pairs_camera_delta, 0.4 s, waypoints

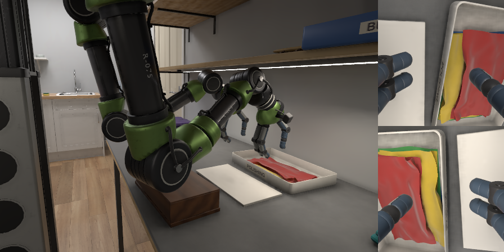R 265 70 735, 19 94 29, -89 29 -36, 59, tips 0 -38 145, 12 37 147, -12 37 146. L 177 35 900, 19 94 29, 88 -29 37, 59, tips 0 39 146, 12 -37 147, -12 -37 147. Base. Camera 1147, 1 -98 -20

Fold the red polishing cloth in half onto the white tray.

R: position x=-37 y=-35 z=-31 rotation rx=+3.0 ry=+0.7 rz=-6.8 grip=+1 thumb thumb_x=+0 thumb_y=+0 thumb_z=+0 index index_x=+0 index_y=+0 index_z=+0 middle middle_x=+0 middle_y=+0 middle_z=+0 | L: position x=-41 y=-37 z=-20 rotation rx=+3.2 ry=+0.9 rz=-6.7 grip=+1 thumb thumb_x=+0 thumb_y=+0 thumb_z=+0 index index_x=+0 index_y=+0 index_z=+0 | base forward=+0 left=+0 turn_left=+0.0
